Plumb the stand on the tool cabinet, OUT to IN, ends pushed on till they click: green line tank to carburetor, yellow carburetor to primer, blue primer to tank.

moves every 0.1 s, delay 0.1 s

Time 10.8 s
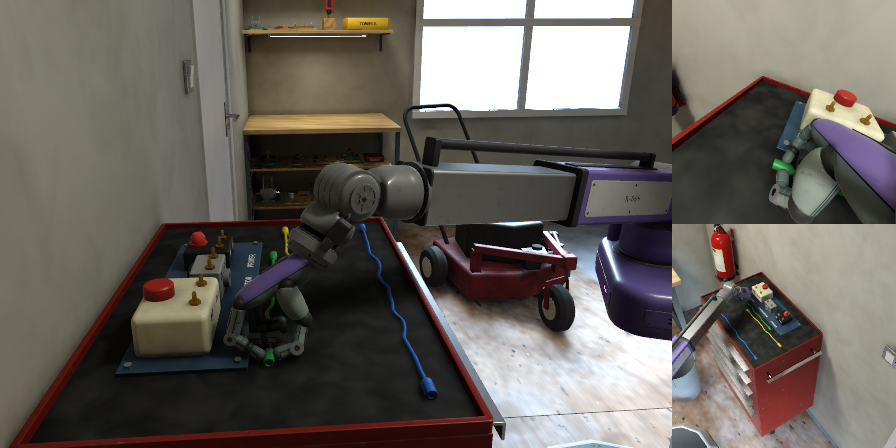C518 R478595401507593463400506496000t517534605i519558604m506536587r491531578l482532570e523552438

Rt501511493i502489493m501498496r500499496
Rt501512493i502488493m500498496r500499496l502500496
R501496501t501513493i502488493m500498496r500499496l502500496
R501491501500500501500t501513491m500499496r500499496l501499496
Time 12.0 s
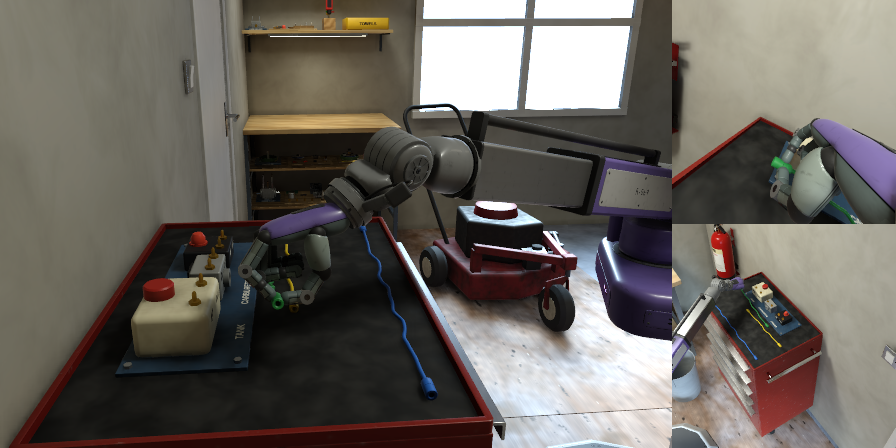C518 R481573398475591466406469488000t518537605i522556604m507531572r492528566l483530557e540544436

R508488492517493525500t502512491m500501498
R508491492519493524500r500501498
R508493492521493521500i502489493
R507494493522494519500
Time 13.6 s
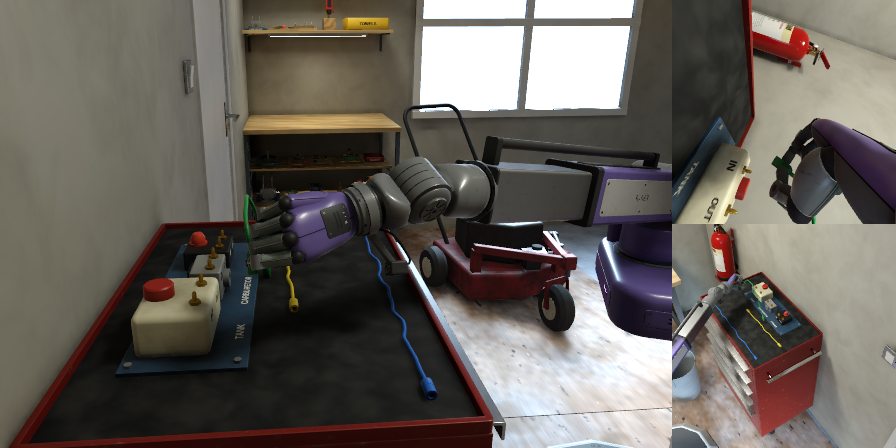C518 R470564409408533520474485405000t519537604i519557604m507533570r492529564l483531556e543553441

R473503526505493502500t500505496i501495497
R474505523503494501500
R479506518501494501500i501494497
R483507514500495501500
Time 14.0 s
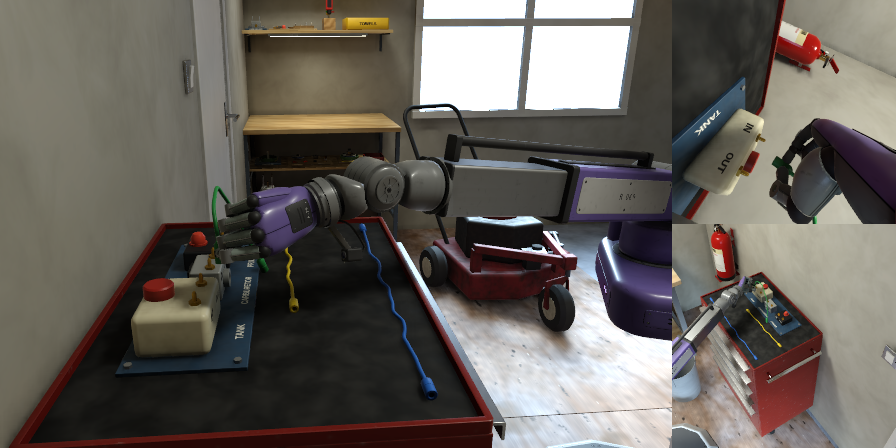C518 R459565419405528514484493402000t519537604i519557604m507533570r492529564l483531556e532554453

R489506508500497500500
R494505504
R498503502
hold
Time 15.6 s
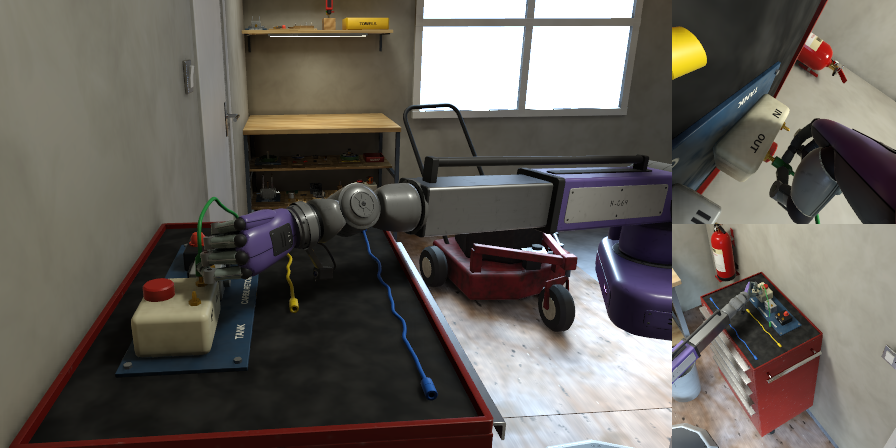C518 R452571423402514510490498401000t518537604i520557604m507533570r492529564l483531556e527563457

Rt500510493i501490494
Rt501512492i502488492
Rt501514490i502486491
Rt502515489i504485490
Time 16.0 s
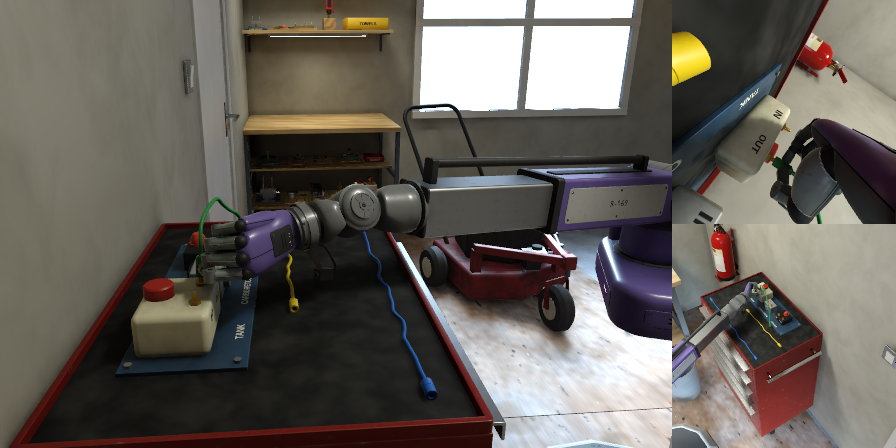C518 R453572423402514510490498401000t518537604i519557604m507533570r492529564l483531556e527564457

Rt502517487i504484488
R500501501t502518486
hold
hold
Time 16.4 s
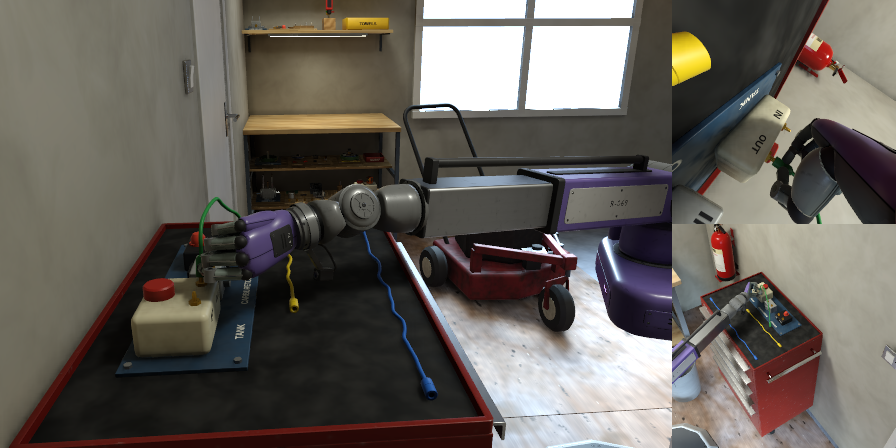C518 R453572423402514510490498401000t518537604i519556603m507533570r492529564l483531556e527564457

R500503500501500500500
R500505500502500500500
R500506500502500500500
R500507500502500500500
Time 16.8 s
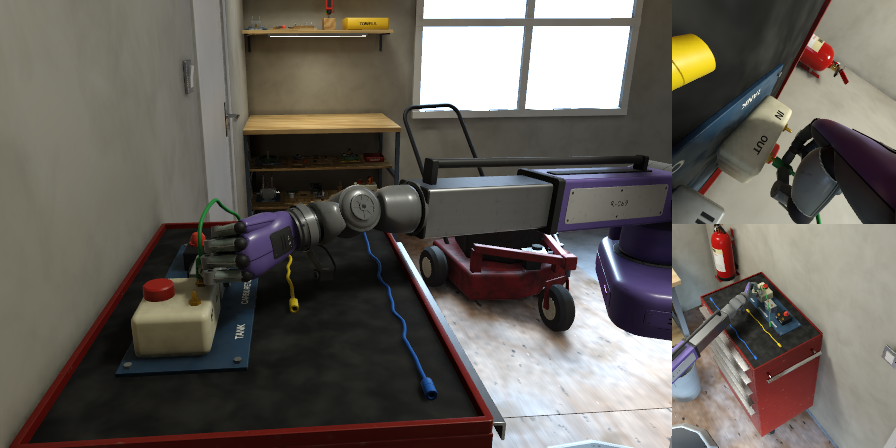C518 R453572423402514510490500401000t518537604i519556603m507533570r492529564l483531556e527564457

R500508500
R500508500
R500506501
hold
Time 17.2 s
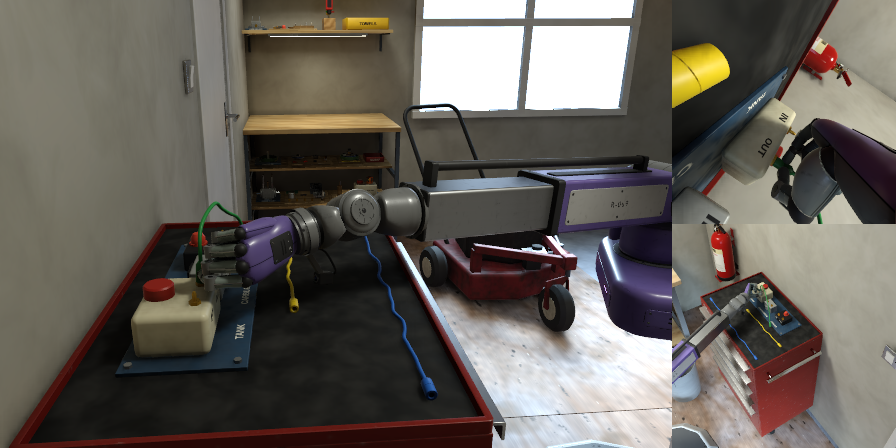C518 R452574423402514510490502401000t517537604i519556603m507533570r492529564l483531556e527565457

R500503501
R501501501
R501499501
R501498501
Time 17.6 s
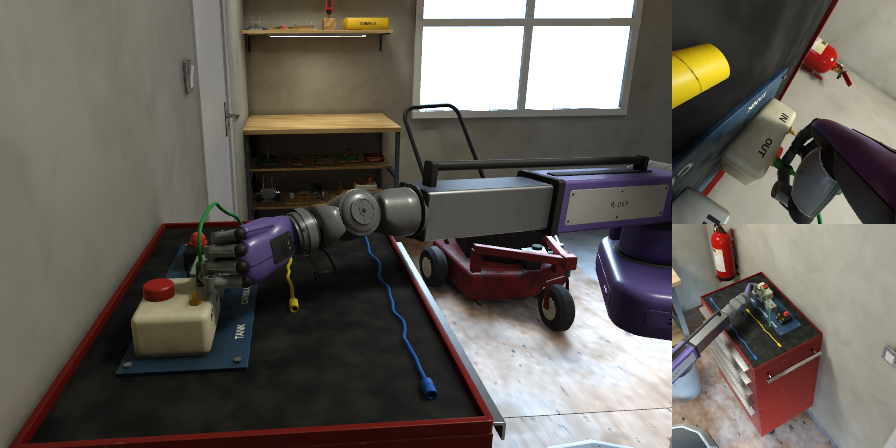C518 R452574423402514510490502401000t517537604i519556603m507533570r492529564l483531556e527565457

hold
Rt502514489i503487492
Rt501509492i502492495m500500499r499500498l501500500
Rt500508493i501493496
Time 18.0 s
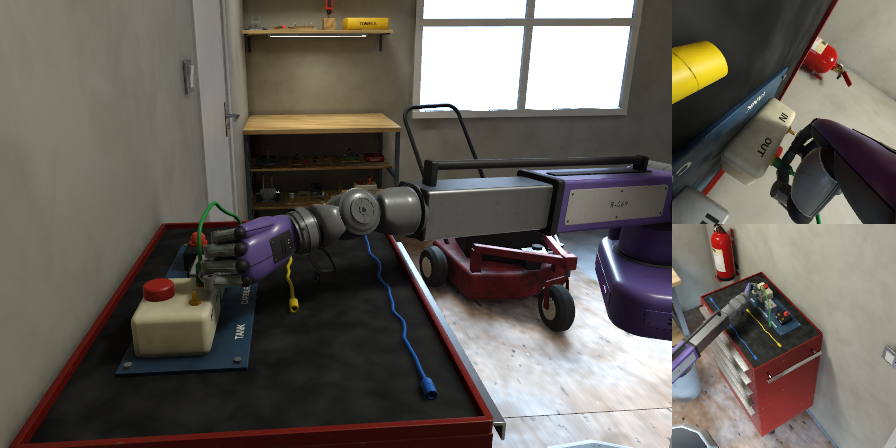C518 R452573423402514510490502401000t518537605i519556603m507533570r492529564l483531556e527565457

Rt500508493
Rr500500499
hold
Rt500509493i502491496m500500501l500500501
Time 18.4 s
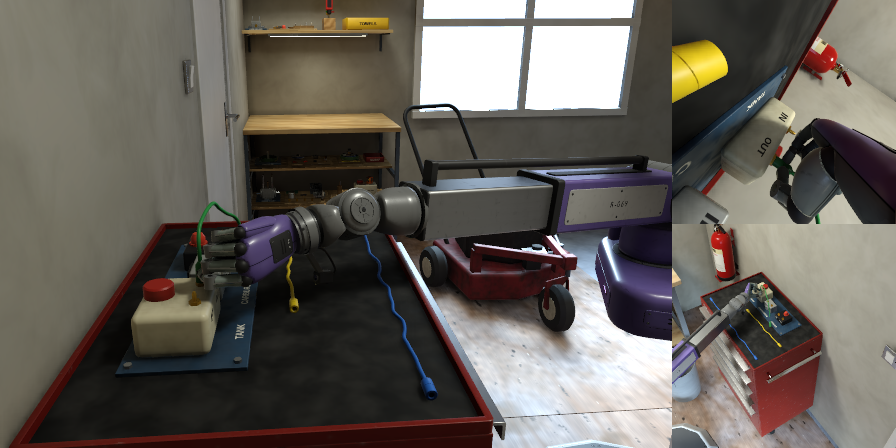C518 R452573423402514510490502401000t518537604i519557604m507532569r492529563l483531556e527565457

Rt501512491i503489494
R501498501t501514489i503487492
Rt501512490i503489493l501500501
R501498501t501514489i503488492
Rt500516488i503486491
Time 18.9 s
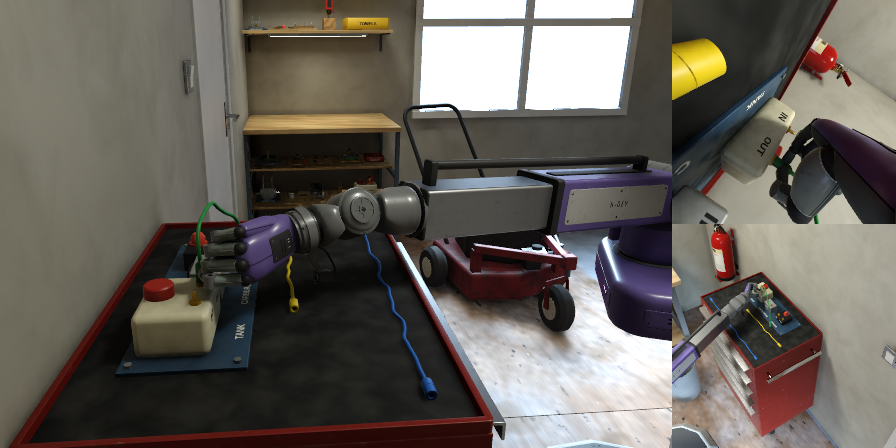C518 R452573423402514510490502401000t519537604i519556603m507532570r492529563l483531556e527564457

Rt501517486i504485489
Rt501518485i504484489
hold
hold
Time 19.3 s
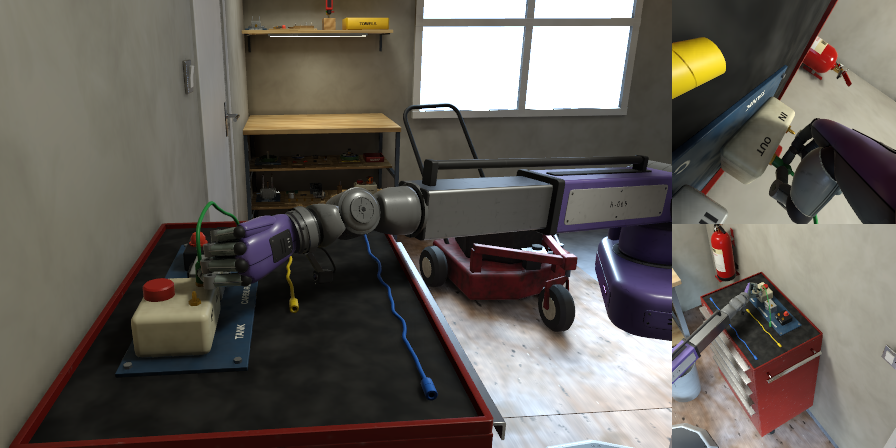C518 R452573423402514510490502401000t519537604i519556603m507532570r492529563l483531556e527564457

R501500501
hold
hold
hold
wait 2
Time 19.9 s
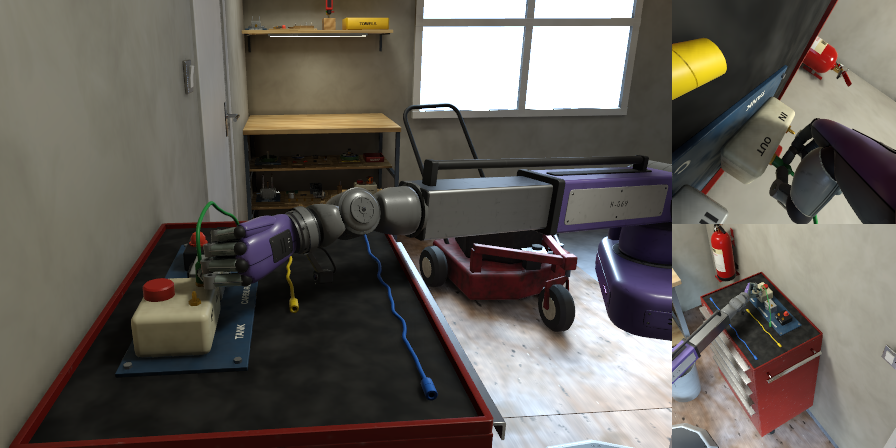C518 R452573423402514510490502401000t519537605i519556603m507532570r492529563l483531556e527564457

hold
hold
Rt500514490i503488492
R501499501t500504497i501496498r500500499
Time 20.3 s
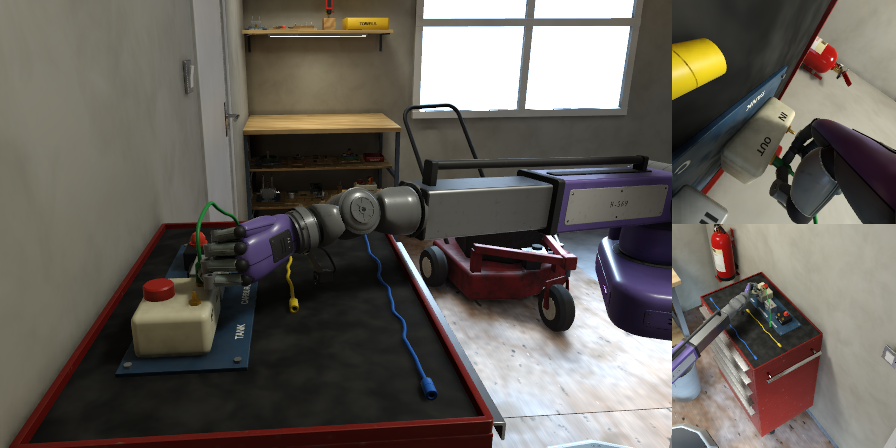C518 R452573423402514510490502401000t519537605i519556603m507532570r492529563l483531556e527564457

Rt500499500i500501500r500500499l500500499
Rr499500500l499500500
R501499501t500499500i500501500r499500500l500500501
Rt500499499r500500501l501500501
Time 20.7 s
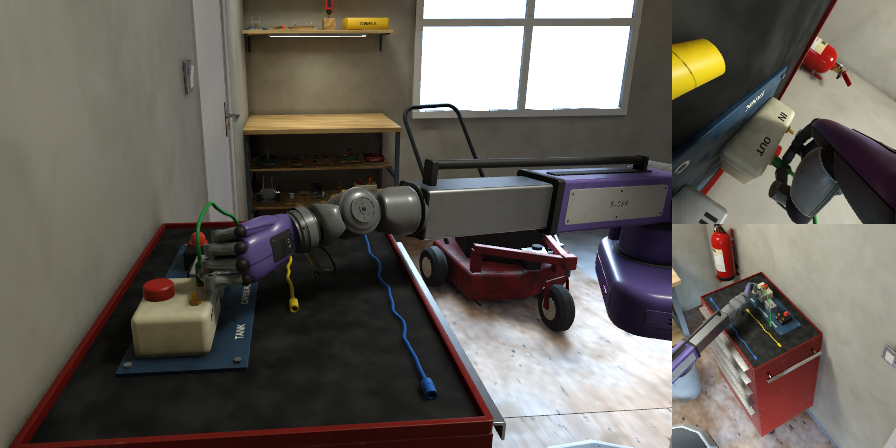C518 R452573423402514510490502401000t519536605i519558604m507532570r492529563l482531556e527564457

Rt500496500i499503501r501500500l501500500
Rt499493499i498508501m500501506r500500503l501500504
Rt499492499i498510501m500501509r499501507l500500504
Rt498497499i499506500m500501506r499501506l500501507
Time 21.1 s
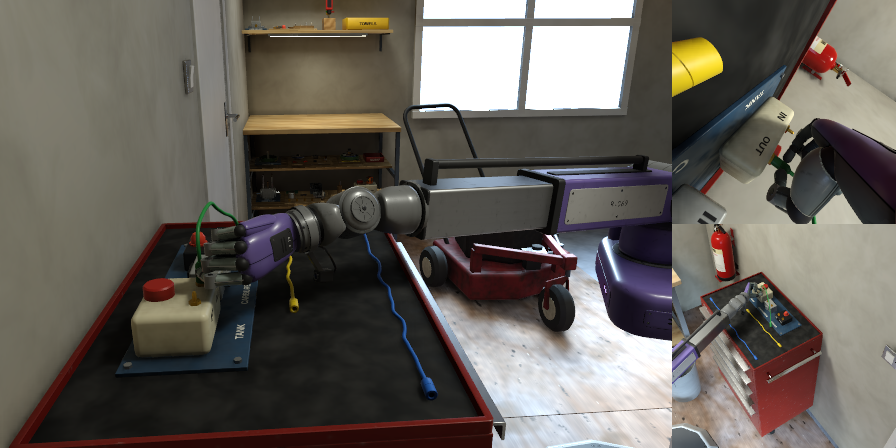C518 R453573423402514510490502401000t519532605i518562605m507533572r492529565l483531557e527564457

Rt499500500i500501500m500500507r499503506l500500505
Rm500501506r500501503l500500506
Rr500501503l500500505
Rm499501503r500501503l500501504
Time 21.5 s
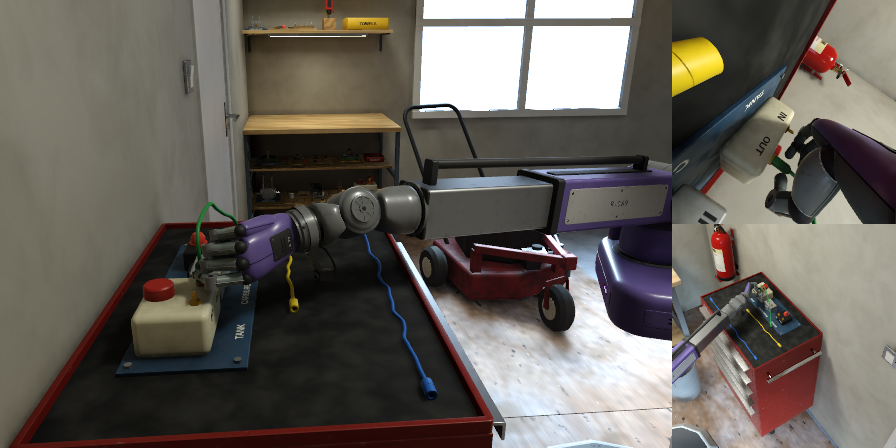C518 R452573423402514510490502401006t518529604i518567605m507533582r491531573l482531564e527564457

R502501501m499501503r500501503l500501503
R504500500m500501502
R507499501m500502502r500500501l500501502
R513498503501499499500r500500501l500501502
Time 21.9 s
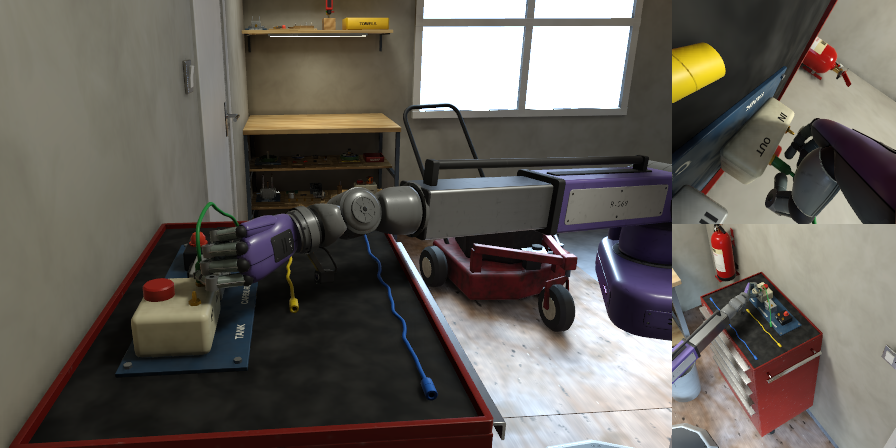C518 R453573423402514510490502401007t518529604i518567605m506534585r492532577l482531568e527564457

R519498508503499498500l500501502
R522499519506498495500
R522502532508497491500
R519505546511496488500
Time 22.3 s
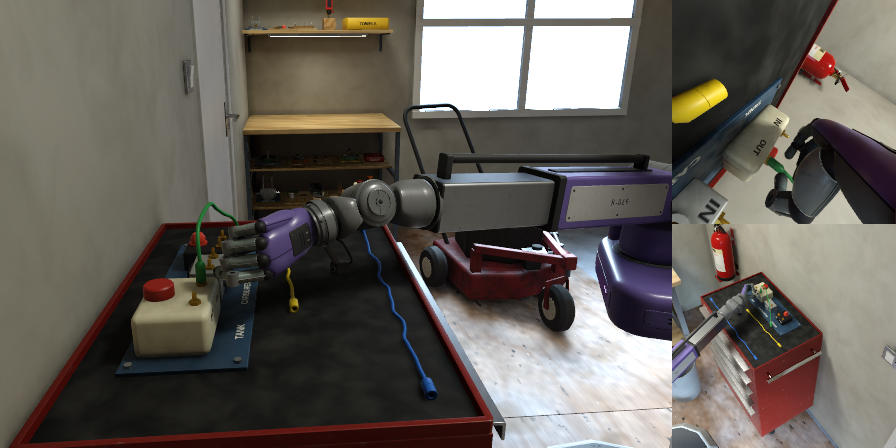C518 R460572426402517509492507401007t518529604i518567605m506536586r492532578l482532570e533561460

R516507556514494485500
R514509561515492484500
R513509563513491483500
R513509564512489483500
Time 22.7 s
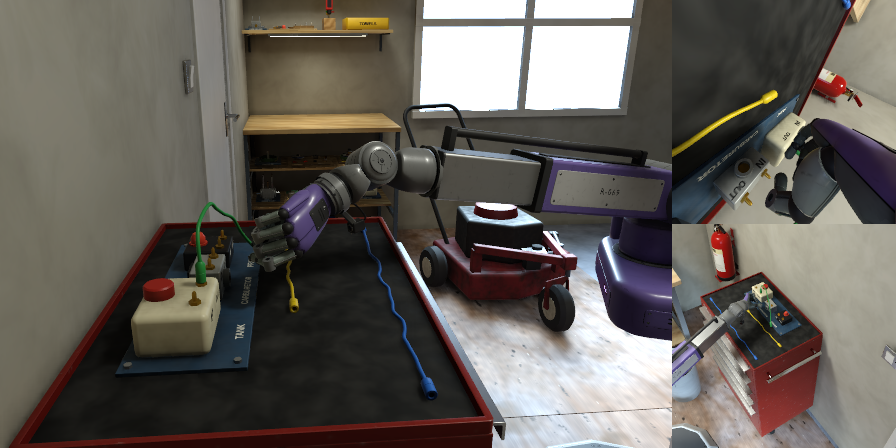C518 R467576447406534506503525403007t518529604i518567605m506536586r492532578l482532570e535553479

R512509561511488483500
R508508552508489485500
R504508541506492488500
R501507526504495493500
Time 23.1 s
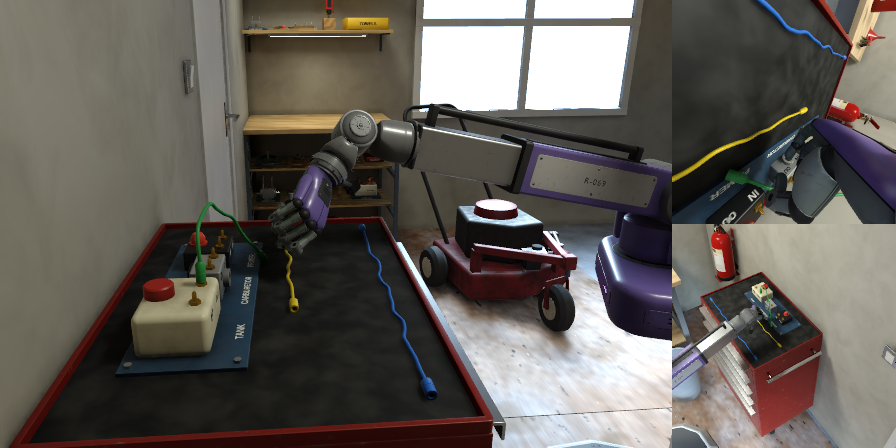C518 R472580471416554498526536410007t518529604i518567605m506536586r492532578l482532570e530546500

R500505515502497496500
hold
R500501503
hold
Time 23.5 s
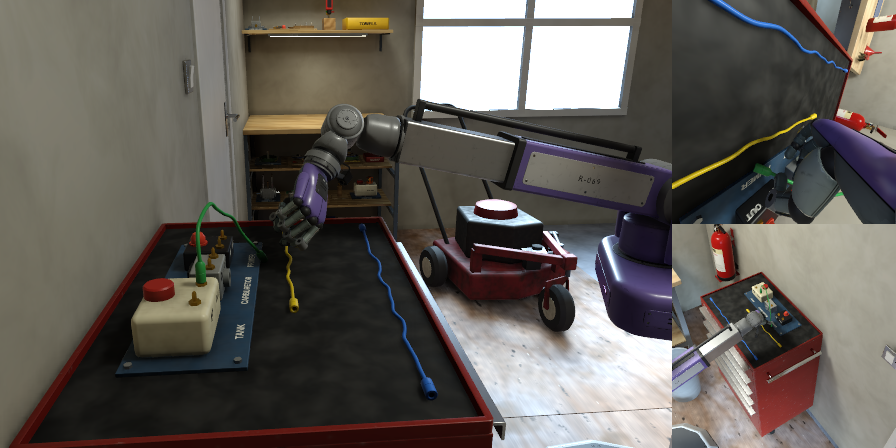C518 R473582479420560495533537413007t518529604i518567605m506536586r492532578l482532570e526545507

hold
hold
R497503500503498496500
R493508499506496492500
R488513499508495489500
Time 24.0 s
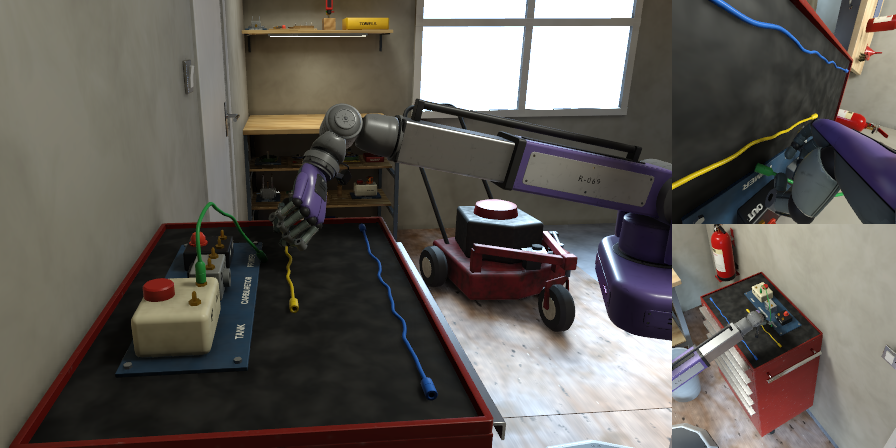C518 R472583479421562495535538414007t518529604i518567605m506536586r492532578l482532570e524545506

R485515499509495489500
R486514499507496491500
R490512500503498495500
R494508500501499498500
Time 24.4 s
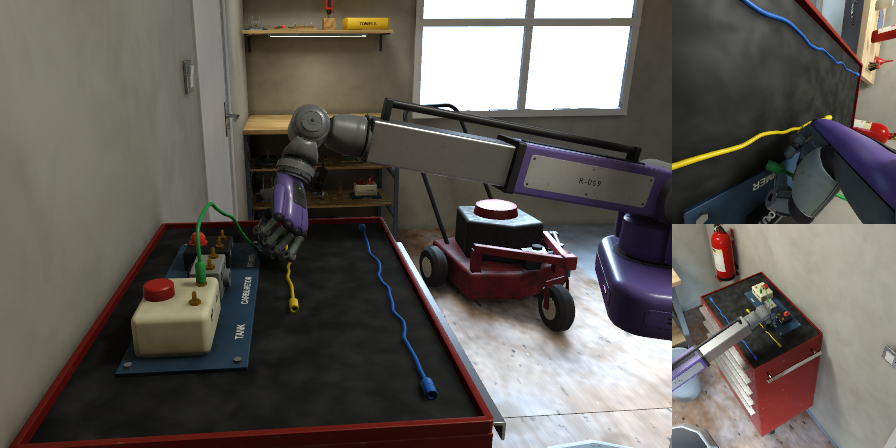C518 R466589478432573498546541421007t518529604i518567605m506536586r492532578l482532570e510545502

R496505501t500502500i500498500
R499503500t500505500i501495499
R500502501
Ri501495499
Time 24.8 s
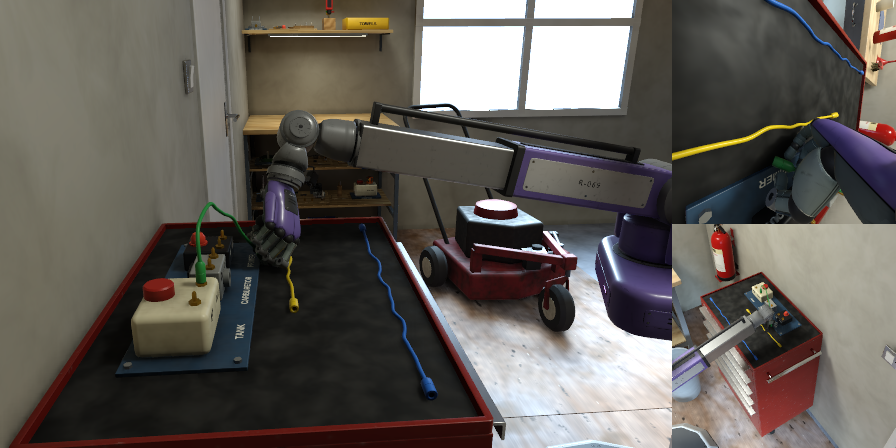C518 R464592478433574498548541422004t518531604i518565605m506536586r492532578l482532570e507546502

R500500501i500496499
Rt500501500i500496500
Rt500501500i499500500
R501501500t500503498i501497498m500500499r500499499l501500500
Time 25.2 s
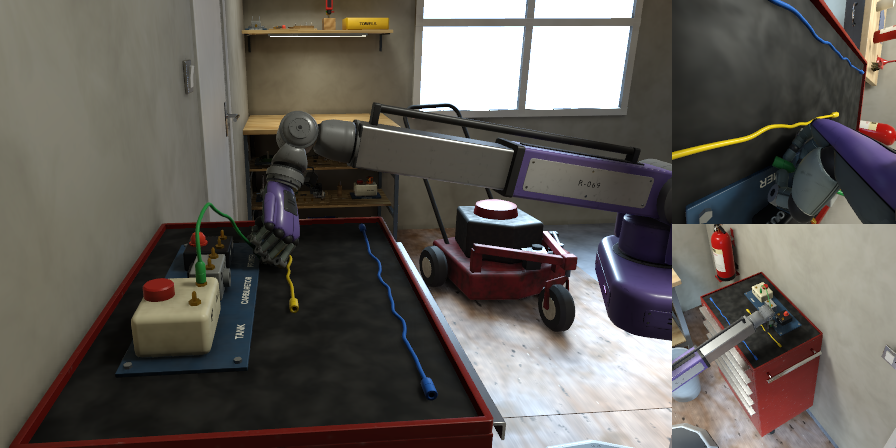C518 R464592478433574498548541422000t518534604i519560604m506536586r492532578l482532570e507547502

Rt501508495i502492495m500498496r500499496l501499497
Rt501511493i502488493m500498496l502499496
Rt501510494m500498496r500499496l502499496
Rt501512494i502489494m500498496r500499496l502500496
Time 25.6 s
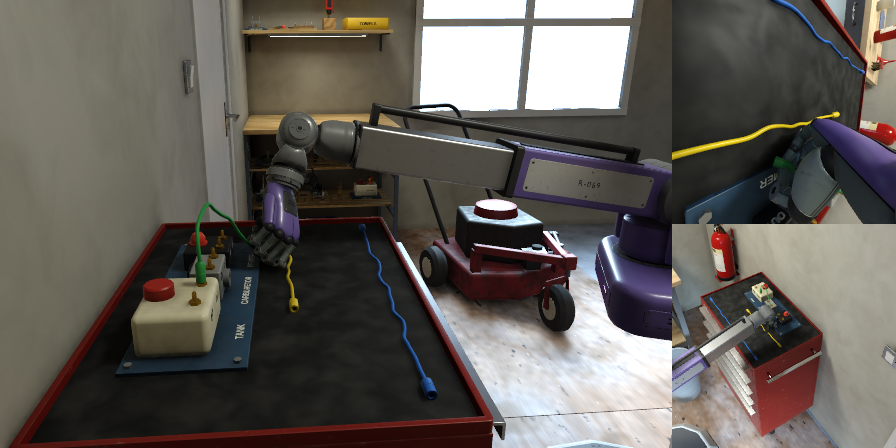C518 R464592478433574498548541422000t518536603i519557603m506535583r492531575l482532567e507547502

Rm500499496r500499496l501499496
R501498501m500499496r500499496l501499496
R501495501t502512493m500499496r500499496l500499496
R501490499499500502500m500499496r500499496
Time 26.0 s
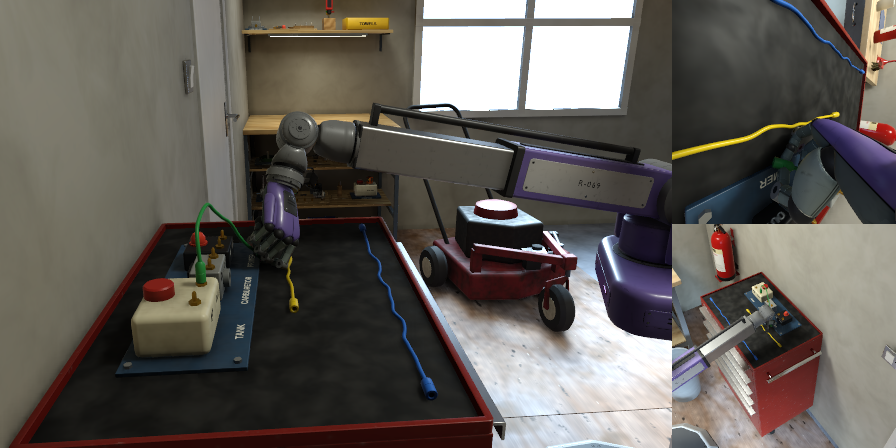C518 R464592478433574498548541422000t517537604i522557603m506533578r492530571l484530562e507547502

R501485495497501506500m501499496r500499496l500500498
R501480489494502511500m501499496r500499496l501501498
R501476483491502515500
R501475476488504518500t503511492m500500498r500500496l500501499
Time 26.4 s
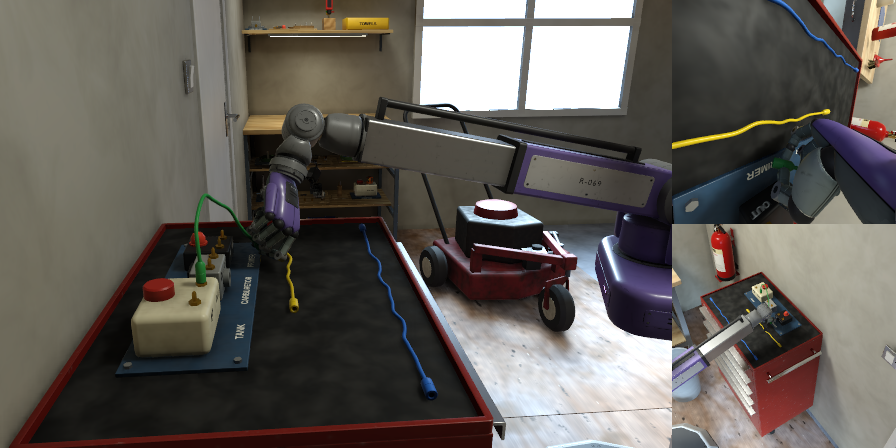C518 R463586475427568496543541420000t517537604i522557603m507532573r492529567l483530558e510544501

R500476470484506521500
R497478465481508520500i499488492m500501498
R494482463480510517500
R491486463480513514500
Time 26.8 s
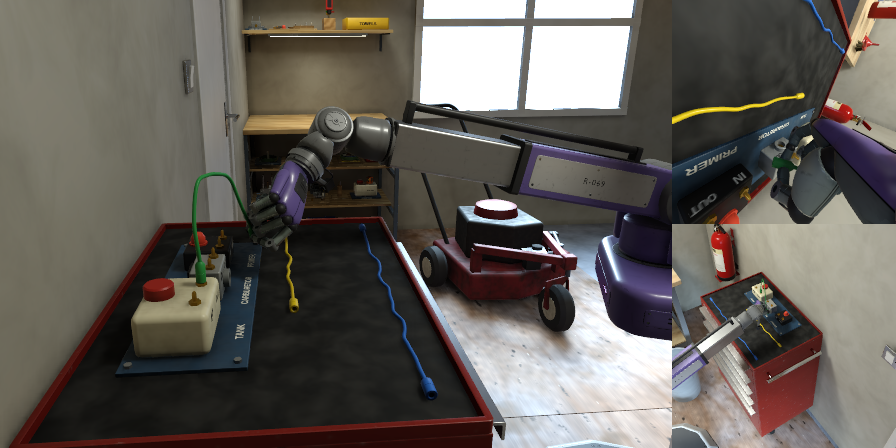C518 R462575463411545491526532409000t518537604i522557603m507532571r492528564l483531557e522546496

R488489465480516511500
R485494470482518508500
R484498475484519506500
R485501482488516503500
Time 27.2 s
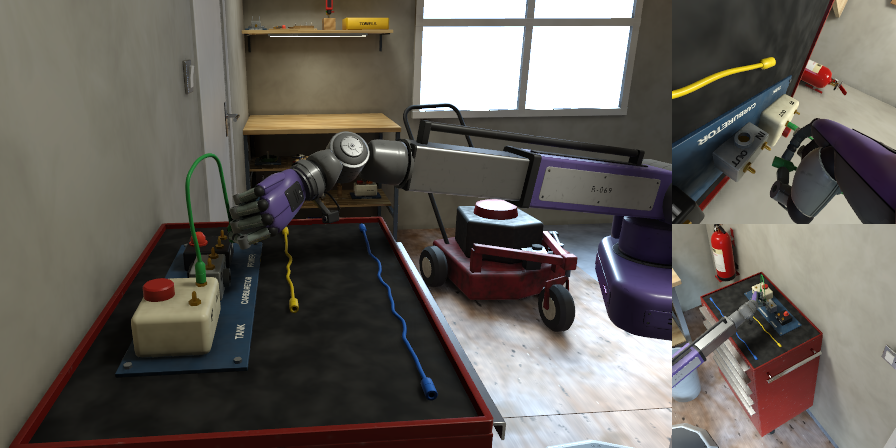C518 R456569449405530502501508400000t518537604i521558603m507532570r492528564l483531557e526553483

R488503488491512502500
R492504494494508501500
R497504498497504501500t503512492i501488493
R499503500
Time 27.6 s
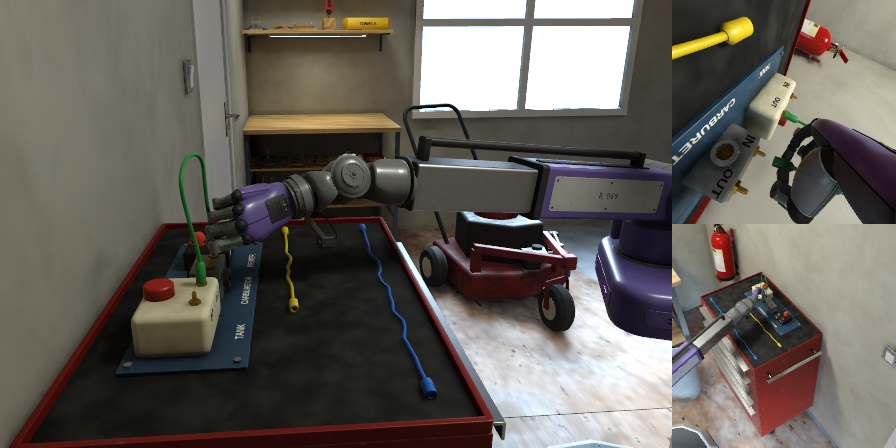C518 R450570444405528516482494402000t518537604i521558603m507532570r492528564l483531557e525558473

hold
Ri502489493
hold
hold
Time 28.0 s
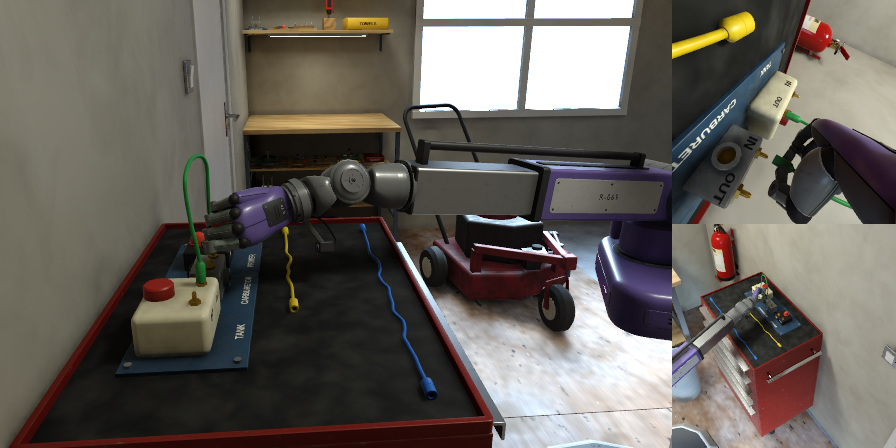C518 R450571443405528516481493402000t520537604i520558604m507532570r492528564l483531557e525559472

Ri499488492
hold
hold
R501502501500500499500t501514491i503487492
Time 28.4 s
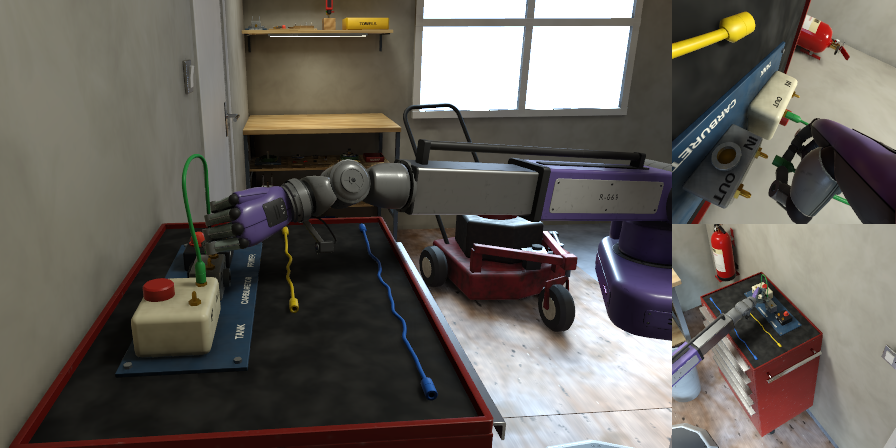C518 R450571443405528516481493402000t520537604i519558603m507532570r492528564l483531557e525559472

R501503501499500498500t501517488i504485489
R501503501499500498500t501518488i504484489
R501503501499500498500t501519487i504483488
R501504501
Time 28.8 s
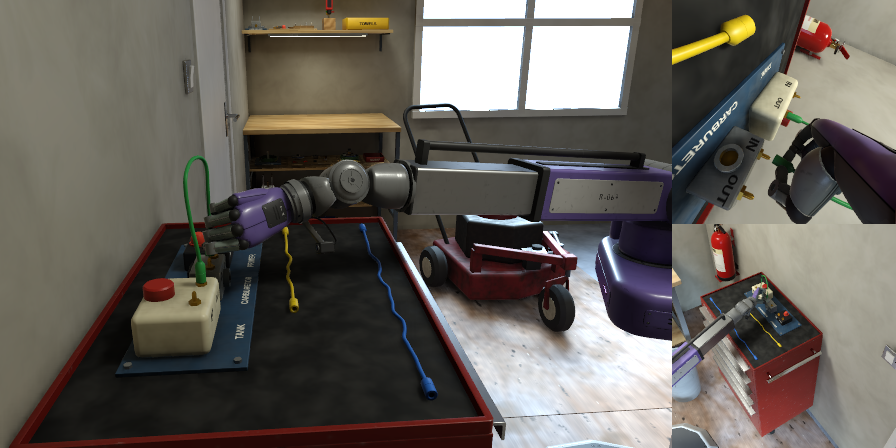C518 R450572443406530516481493402000t520537604i519557603m507532570r492528564l483531557e525559472

R501504501
R501503501
R501503501
hold
